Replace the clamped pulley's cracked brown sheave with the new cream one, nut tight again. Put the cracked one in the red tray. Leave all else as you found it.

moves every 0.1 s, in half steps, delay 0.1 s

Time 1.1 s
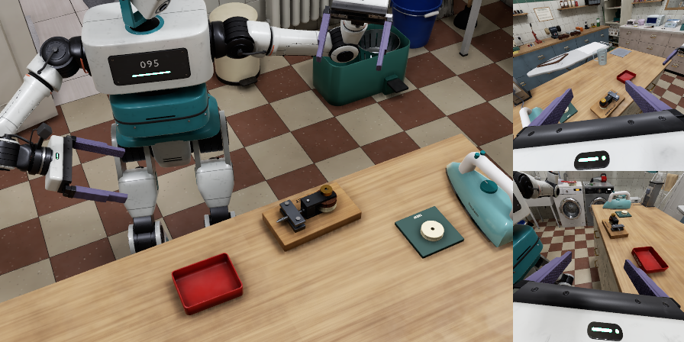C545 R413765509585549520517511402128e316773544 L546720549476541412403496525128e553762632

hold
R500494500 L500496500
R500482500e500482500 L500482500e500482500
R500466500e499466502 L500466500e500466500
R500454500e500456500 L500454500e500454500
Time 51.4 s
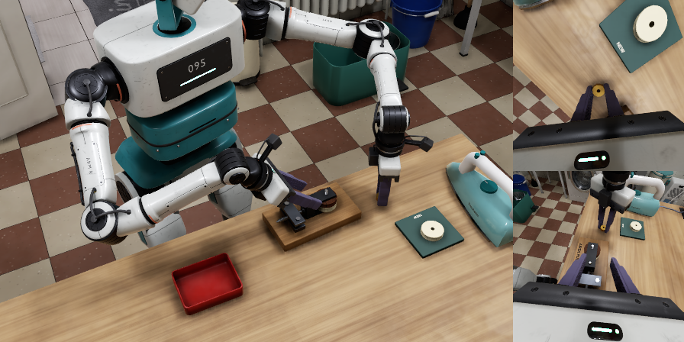C545 R523780504563571532546500411058e412758466 L570807521500600500492500400027e567735596

R505506526
R502502508
hold
hold
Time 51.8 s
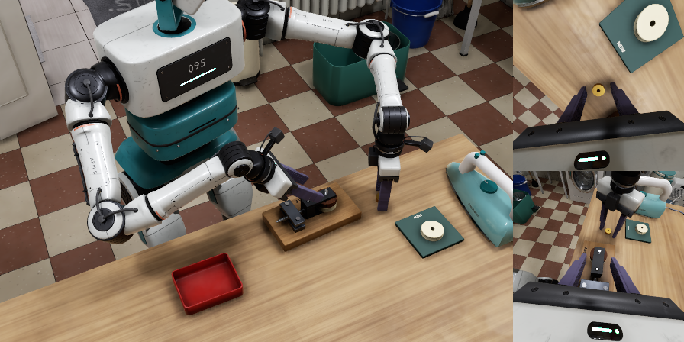C545 R524781507563571532546500411058e414759467 L570807521500600500492500400058e567735596

hold
hold
R510514503500502500492 L500476500
R519526507 L500454500
R518532508 L500448500
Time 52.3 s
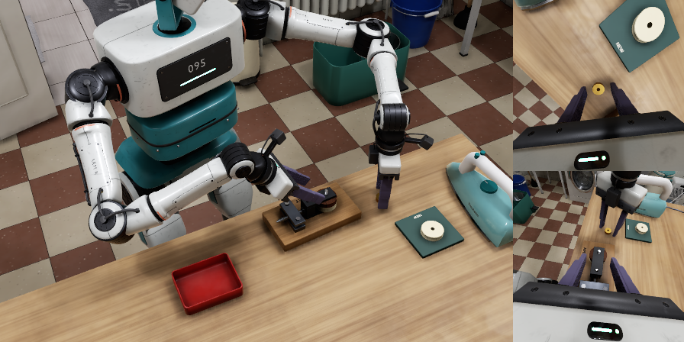C545 R526783508563571532545500411050e415760468 L570802521500600500492500400058e567734597

R513532505 L500456500500506500500
R508528502 L500474500501536498500
R502522501500500500460 L500490500503566499500
R500512500500500500460 L498500499502580501500e500490496
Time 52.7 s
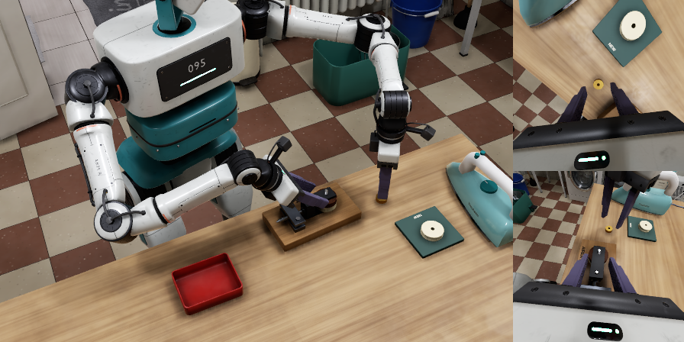C545 R528789509563571532545500411031e416762470 L570796521501600500467500406058e567731596

R500504500500502500469 L500502500499582502500
L502500501500582500500
L500500500500582500500
L501500498500582500500
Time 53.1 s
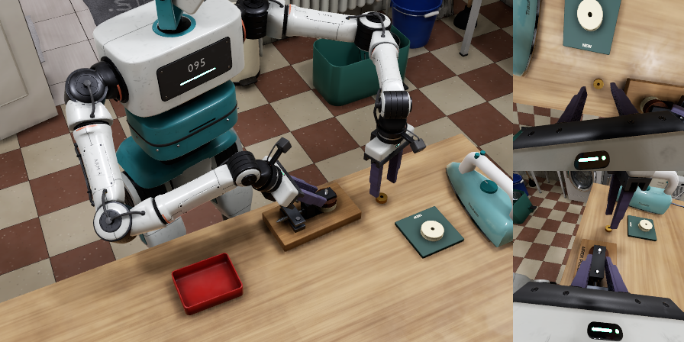C545 R528789509563571531544500410031e415762470 L570796521500600500418500443058e567730596

L500500500500578500500
L502492501495554501500
L502484501486530504500
L503480502481522505500
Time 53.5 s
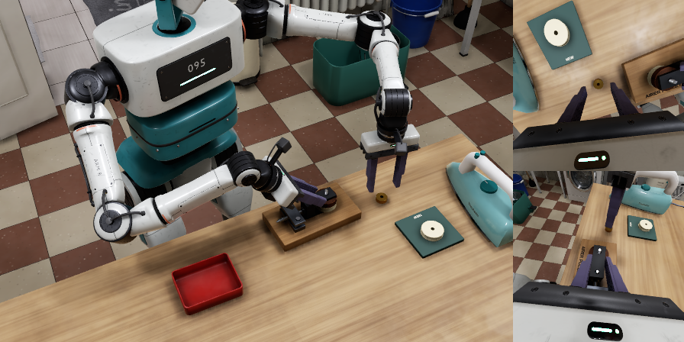C545 R528789509563571531544500410031e415762470 L570794521499600495402498483058e568729599

L502480504481524505500
L502478501478524506500
L502480501477524507522
L502480504477526507500
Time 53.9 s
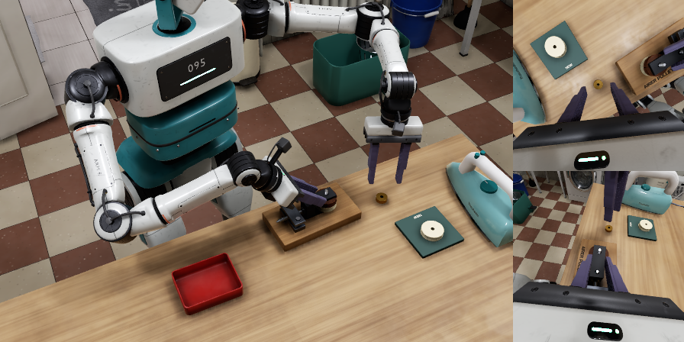C545 R528789509563571531544500410031e415762470 L570790522494598481400494499058e568729607

L502480504478526506500
L502480504478526506500
L501480503478526506500
L501480503477526507500
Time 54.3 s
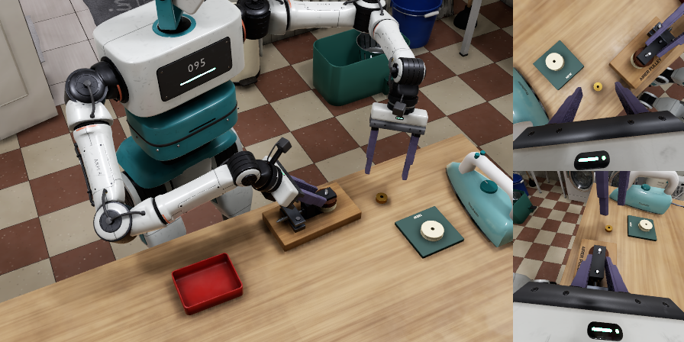C545 R528789509563571531544500410031e415762470 L571785523483592466403491523080e567729619

L501480505477526507500
L501480505478526506500
L500478504478526506500
L500478504478526506500
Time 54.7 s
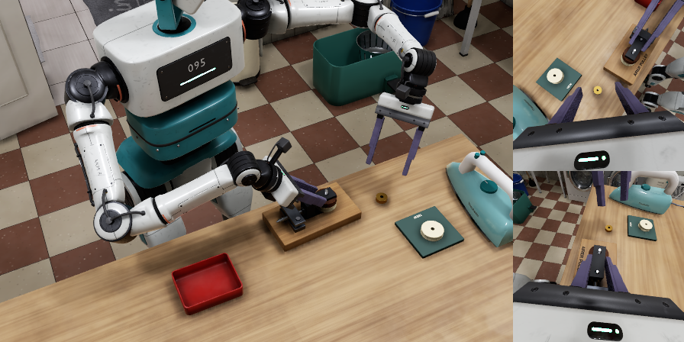C545 R528789509563571531544500410031e415762470 L571780524471584455410492544080e566730625

L500480507478526506500
L500480507477524507500
L500480507478524506500
L500482504484520504500
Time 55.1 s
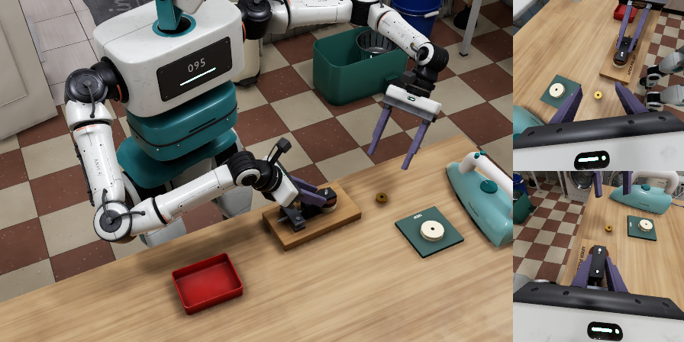C545 R528789509563571531544500410031e415762470 L571775525458574448421498561080e565731627

L498488503488516505500
hold
hold
L500500500500500500500
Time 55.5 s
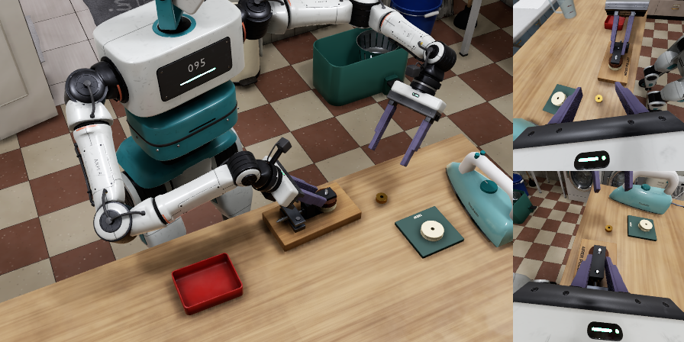C545 R528789509563571531544500410031e415762470 L571774526453571447425500566080e565732627

hold
R500502500
R500484500
R499462497
R497444489
R491442472
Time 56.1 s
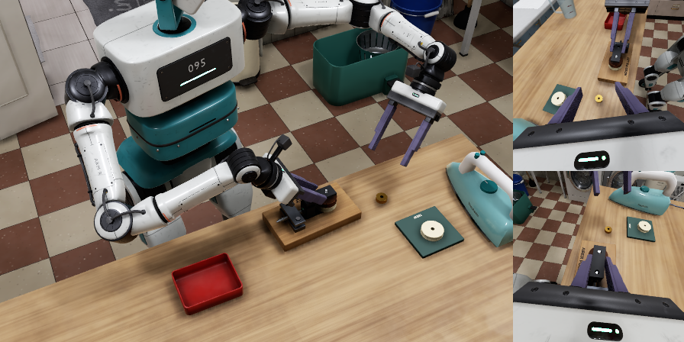C545 R528784509563571531545500410031e417759468 L571774526453571447425500566080e565732627

R482454441
R475468416500498500500
R471476407
R472474405
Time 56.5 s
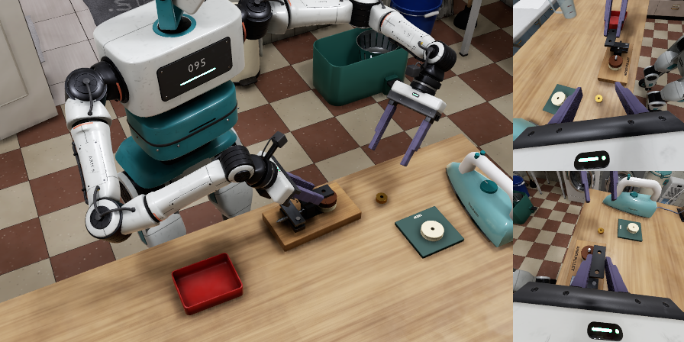C545 R524775494563571532545500411031e411754464 L571774526453571447425500566080e565732627

R472474405
R472474405 L497502498
R471476407500500500500 L476506493500496500500
R471476407 L454512484500490500500
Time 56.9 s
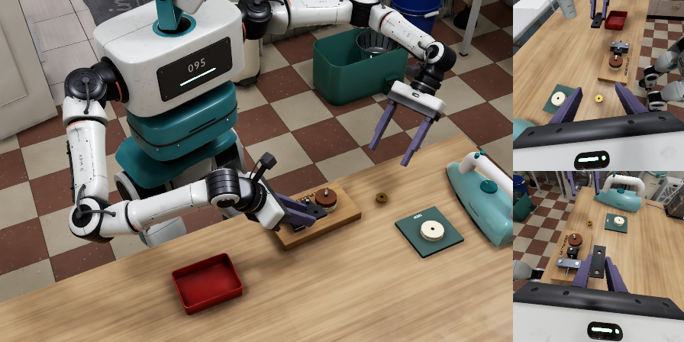C545 R518770473563571532545500411031e406749461 L570774525453571447425500566080e565732627

R472474405 L436516479500486500500
R472476405 L428518476500486500500
R471476407 L425520477500484500500
R472478409 L424520476500484500500e497492512
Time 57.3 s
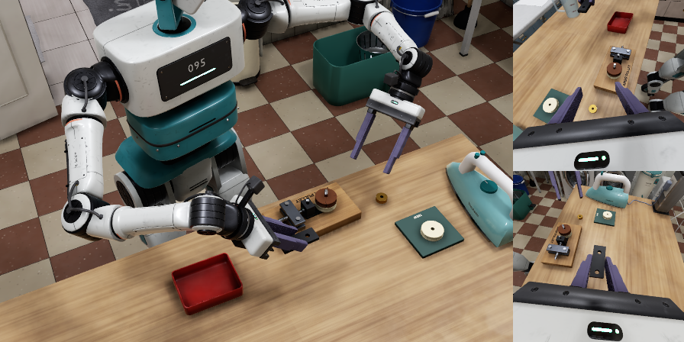C545 R512764452563571533546500411031e406742459 L556778520459571443418500558080e564732632

R476480426 L424518476500486500500
R483484446498498499500 L428516476500486500500
R493492473 L435516480499486502500
R498498492499500502500 L449512484499490502500
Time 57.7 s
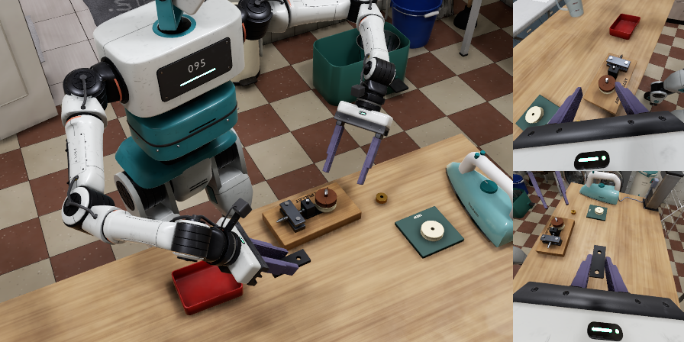C545 R507760438563571533546500411031e408738458 L541781515466571439413500549080e564731632

L473506491
L492500498500498500500
hold
hold
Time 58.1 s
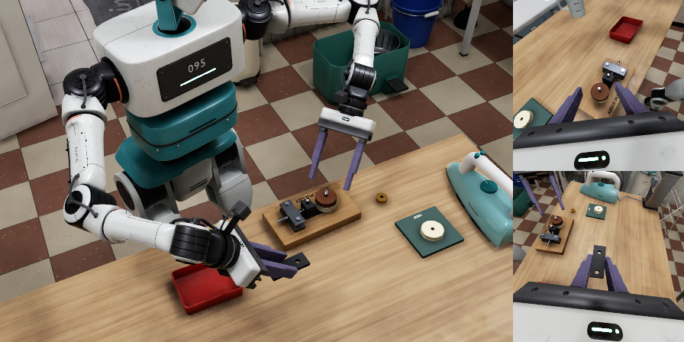C545 R507760437562571533546500411031e409737458 L534783513469571437411500545080e564732631

hold
L496514491500500500494
L490528482
L487534483
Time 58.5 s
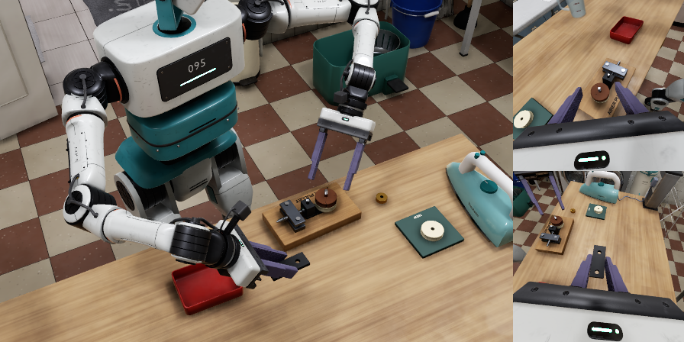C545 R507760437562571533546500411031e409737458 L534784513469571437411500545080e564733630

L491534488
L497528494
L499522497
L500512500
